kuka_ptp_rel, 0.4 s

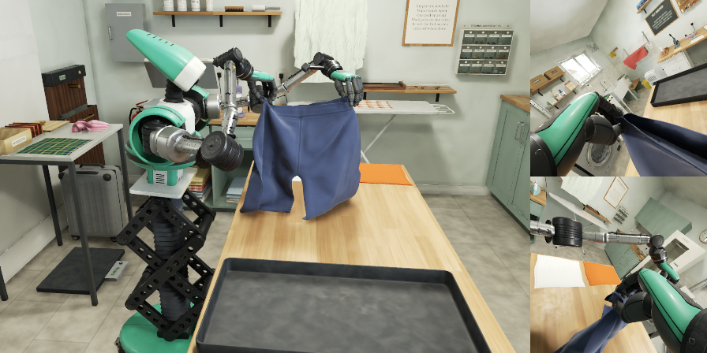R joints 93 39 -38 124 86 -90 35, 359 -28 560, 19 21 -96, 64 71 28, 1, tips 16 45 121, 22 61 125, 4 60 126, -12 54 122, -27 56 109. L joints 97 12 -48 53 85 -64 -21, 660 -33 557, 26 -38 -89, -50 73 -46, 0, tips 17 -45 122, 22 -57 127, 4 -53 126, -13 -47 122, -28 -49 109. Torso joints 286. Base. Camera 490 -1561 879, -8 93 -37, 100 8 0

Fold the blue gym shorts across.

R: PTP_REL {A1 7.81, A2 -6.27, A3 -0.82, A4 -6.90, A5 -0.30, A6 -2.22, A7 1.50}
R: GRIP(0.0)
L: PTP_REL {A1 5.39, A2 -0.46, A3 2.14, A4 -4.83, A5 0.34, A6 -3.32, A7 -0.48}
